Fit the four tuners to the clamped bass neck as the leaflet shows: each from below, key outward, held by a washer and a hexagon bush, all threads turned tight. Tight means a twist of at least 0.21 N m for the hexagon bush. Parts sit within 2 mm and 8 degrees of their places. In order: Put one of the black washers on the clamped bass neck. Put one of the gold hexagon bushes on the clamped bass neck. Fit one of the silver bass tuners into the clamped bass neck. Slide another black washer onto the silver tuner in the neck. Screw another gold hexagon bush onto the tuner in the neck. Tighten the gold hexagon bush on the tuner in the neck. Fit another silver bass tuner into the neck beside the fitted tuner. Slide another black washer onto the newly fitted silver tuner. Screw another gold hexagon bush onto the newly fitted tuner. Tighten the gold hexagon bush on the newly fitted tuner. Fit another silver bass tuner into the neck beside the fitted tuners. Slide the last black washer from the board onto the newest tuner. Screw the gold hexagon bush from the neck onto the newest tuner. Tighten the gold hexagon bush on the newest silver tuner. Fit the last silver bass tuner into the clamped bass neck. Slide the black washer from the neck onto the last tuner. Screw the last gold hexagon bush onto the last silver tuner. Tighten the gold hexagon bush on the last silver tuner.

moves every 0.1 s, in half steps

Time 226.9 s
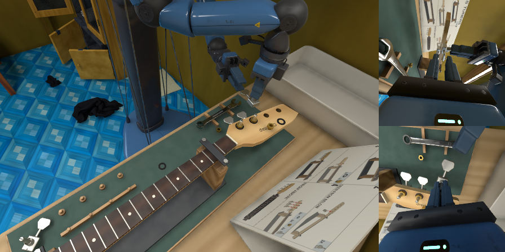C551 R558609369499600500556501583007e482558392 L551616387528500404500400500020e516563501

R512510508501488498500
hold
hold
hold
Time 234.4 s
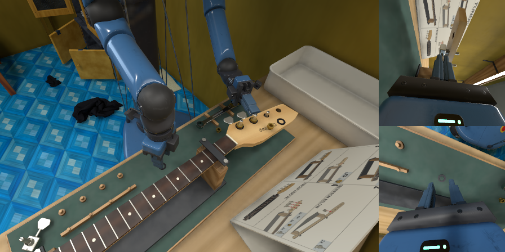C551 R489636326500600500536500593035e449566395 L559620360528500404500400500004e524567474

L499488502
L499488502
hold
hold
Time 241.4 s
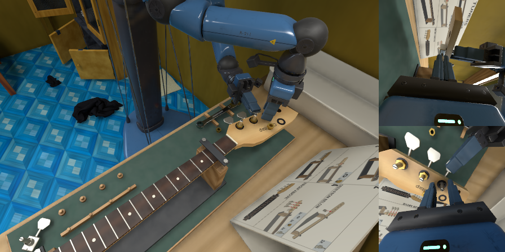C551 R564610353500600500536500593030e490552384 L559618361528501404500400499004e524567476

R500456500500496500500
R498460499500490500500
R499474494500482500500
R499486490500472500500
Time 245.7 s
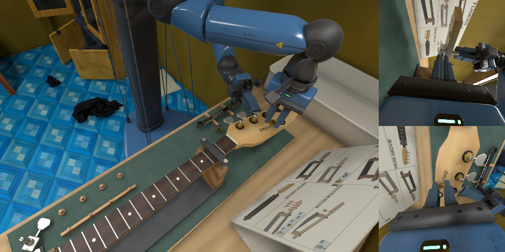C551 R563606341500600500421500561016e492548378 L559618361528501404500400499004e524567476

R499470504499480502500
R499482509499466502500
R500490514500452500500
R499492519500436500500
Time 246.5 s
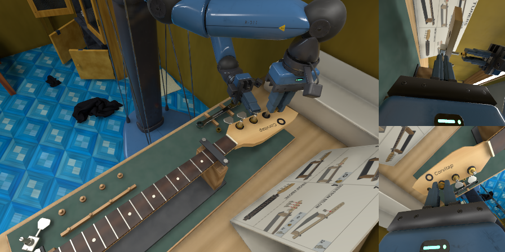C551 R564600348500600500404500473016e492550382 L559618361528501404500400499004e524567476

R501490520500420500500
R501490520500424500500
R499492519502434501500
R500494514502452501500
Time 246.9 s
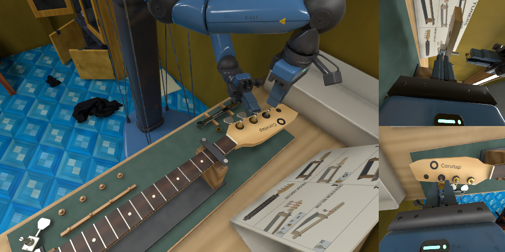C551 R564598352500600500430500428016e491551383 L559618361528501404500400499004e524567476

R501496510500468500500
R499498504500484500500
hold
hold
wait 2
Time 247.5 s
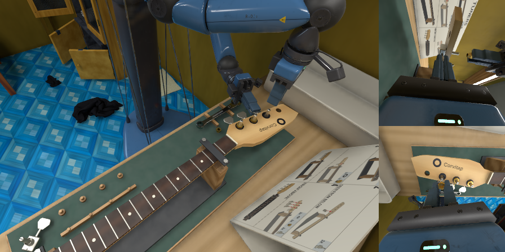C551 R564598353500600500438500421016e491551384 L559618361528501404500400499004e524567476

hold
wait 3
R499514502
R497530501
R497530501
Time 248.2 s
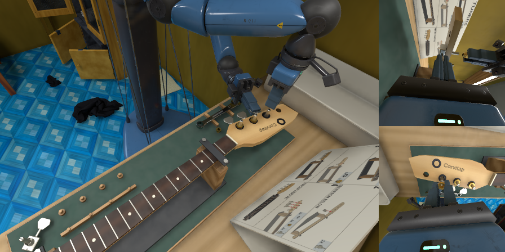C551 R564601353499600500438500421016e491551384 L559618361528501404500400499004e524567476

R499522502
R500516500
R500512500
R500508500
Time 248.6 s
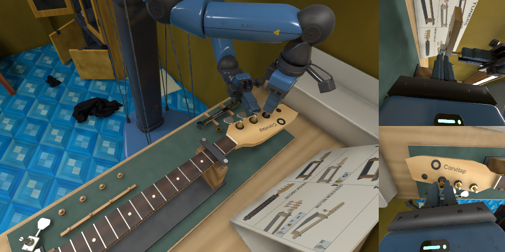C551 R564605353500600500438500421016e490551384 L559618361528501404500400499004e524567476

hold
hold
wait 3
R499496502
hold
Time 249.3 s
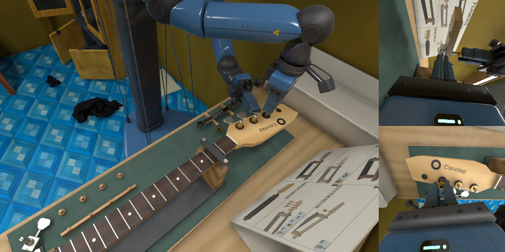C551 R564605353500600500438500421016e490552384 L559618361528501404500400499004e524567476

hold
hold
R500512500
R500522500
R498520499
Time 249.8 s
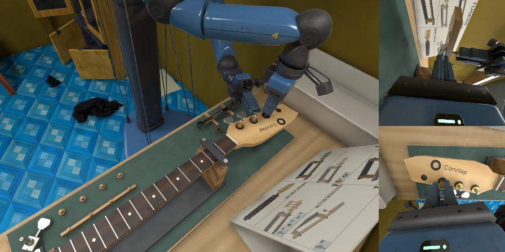C551 R564608353499600500438500421016e490552384 L559618361528501404500400499004e524567476

R500516500
R499512502
R500508500498506499500
R500504500498544499500
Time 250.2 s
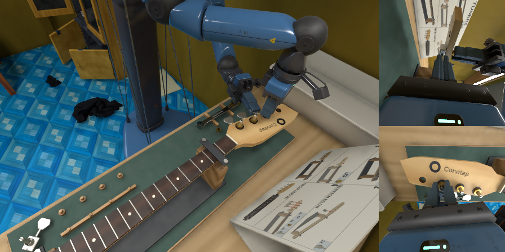C551 R564611353500600500437500423016e490552384 L559618361528501404500400499004e524567476

R499502502500586500500
R499500502500606500500
R500498500500610500500
R500498500500608500500
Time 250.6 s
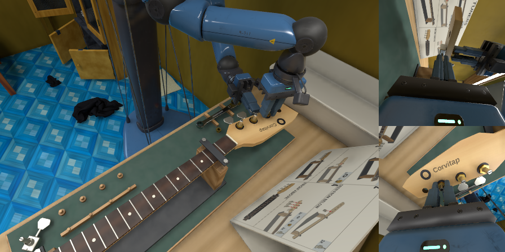C551 R564611353500600500401500484016e490552384 L559618361528500404500400500004e524567476

R500498500500608500500
R499498502500610500500
R497498501500610500500
R497498501500610500500
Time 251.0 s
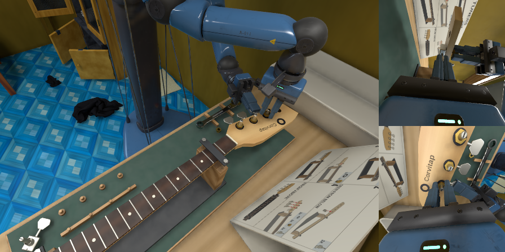C551 R564611353500600500416500554016e490552384 L559618361527500404500400500004e524567476

R497498501500608500500
R499498502500608500500
R499498502500610500500
R499498502500610500500
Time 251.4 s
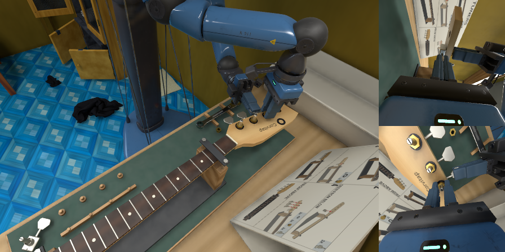C551 R564611353500600500493500600016e490552384 L559618361527500404500400500004e524567476

R499498502500608500500
R499498502500608500500
R499498502500610500500
R498498503500610500500
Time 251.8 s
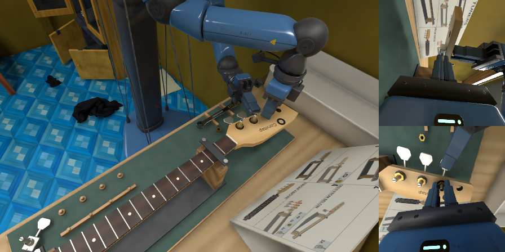C551 R564611353500600500569500573016e490551384 L559618361527500404500400500004e524567476

R498498503500610500500
R498498503500608500500
R499498502500608500500
R499498502500608500500
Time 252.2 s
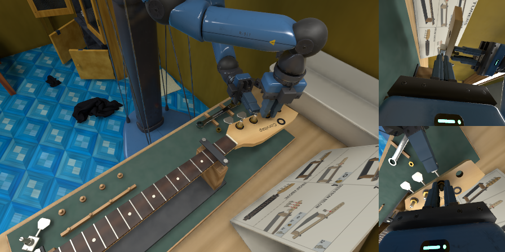C551 R564611353500600500600500498016e490552384 L559618361528500404500400500004e524567476

R501498503500608500500
R501498503500610500500
R501498503500610500500
R499498502500608500500
